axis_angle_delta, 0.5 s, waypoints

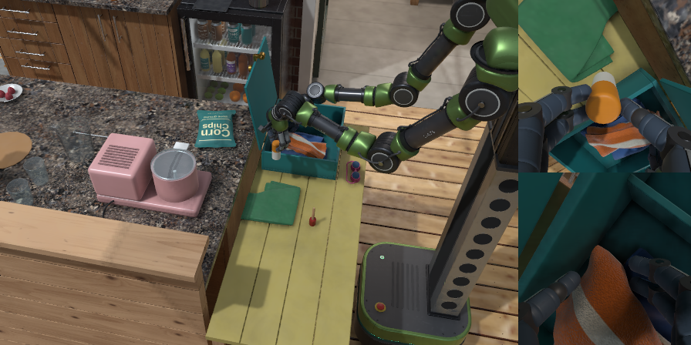R 673 -255 59, 37 0 -93, -70 -66 -28, 49, tips 0 -33 145, 12 32 146, -12 32 146. L 654 -12 214, 0 0 -100, 74 -67 0, 24, tips 0 21 145, 12 -21 146, -12 -19 146. Base. Camera 441 1347 1472, 14 -68 -72, -98 -20 -1

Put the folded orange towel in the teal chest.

right position: -1.4 1.3 6.4; rotation: -0.41 -0.21 0.89 18.1; gripper: 4.8; thumb: 0.0 0.0 0.0; index: 0.0 0.0 0.0; middle: 0.0 0.1 0.0
left position: 0.0 0.0 0.0; gripper: 0.9; thumb: 0.0 -1.0 -0.3; index: 0.0 1.0 -0.3; middle: 0.0 0.7 -0.2
base: 0.0 0.0 0.0
